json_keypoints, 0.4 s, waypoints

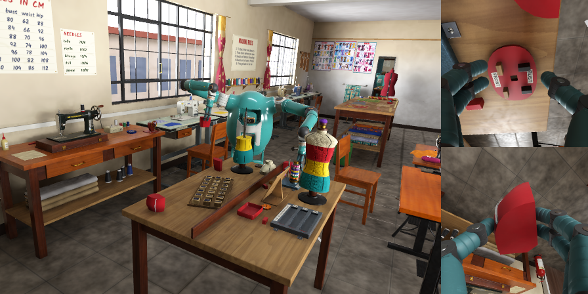R 289 -327 1073, 6 -20 -98, 96 28 1, 44, tips 0 -31 145, 12 29 146, -12 32 146. L 577 386 850, 7 10 -99, -83 56 -1, 64, tips 0 41 145, 12 -40 146, -12 -40 147. Base. Camera 2509 55 1492, -96 -11 -27, -13 99 5
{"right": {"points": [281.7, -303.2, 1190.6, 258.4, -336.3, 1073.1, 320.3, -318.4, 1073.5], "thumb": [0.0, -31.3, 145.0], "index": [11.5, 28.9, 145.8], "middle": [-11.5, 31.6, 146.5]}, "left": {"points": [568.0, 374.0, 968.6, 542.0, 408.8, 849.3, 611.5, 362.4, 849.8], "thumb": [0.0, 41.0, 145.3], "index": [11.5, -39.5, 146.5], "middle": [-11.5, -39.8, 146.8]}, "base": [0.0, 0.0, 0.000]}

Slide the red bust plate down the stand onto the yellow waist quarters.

{"right": {"points": [281.8, -303.3, 1190.7, 265.6, -334.4, 1073.3, 313.3, -320.6, 1073.5], "thumb": [0.0, -15.4, 140.8], "index": [11.5, 17.3, 143.0], "middle": [-11.5, 17.0, 142.8]}, "left": {"points": [575.1, 380.0, 922.1, 549.0, 416.4, 803.2, 619.0, 370.2, 803.2], "thumb": [0.0, 41.2, 145.3], "index": [11.5, -40.2, 146.5], "middle": [-11.5, -40.1, 146.8]}, "base": [0.0, -0.1, 0.000]}
